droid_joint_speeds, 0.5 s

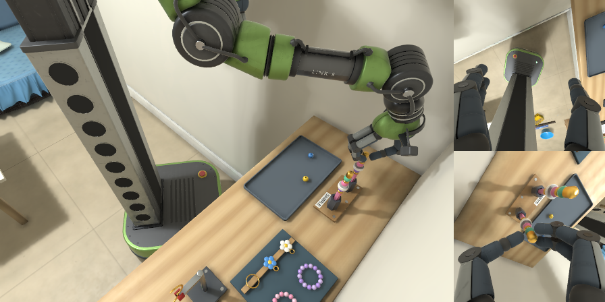R joints 17 17 69 6 -60 167, 563 -365 142, -24 3 -97, -97 10 24, 15, tips 0 -16 129, 12 15 130, -12 16 130. L joints -29 -19 126 30 -78 131, 318 24 255, 2 -2 -100, 18 -98 2, 126, tips 0 75 145, 12 -74 147, -12 -74 147. Torso joints 842. Base. Camera 203 -733 669, 6 64 -77, 99 -13 -3

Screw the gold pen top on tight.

[0.00, -0.25, 0.63, 0.00, -0.21, 0.02, 0.68, 0.000, -0.027, 0.000, 0.000, 0.025, 0.000, 0.000, 0.024, 0.000, 0.00, 0.00, 0.00, 0.00, 0.00, 0.00, 0.00, 0.000, 0.000, 0.000, 0.000, 0.000, 0.000, 0.000, 0.000, 0.000, 0.000, 0.000, 0.000, 0.000]
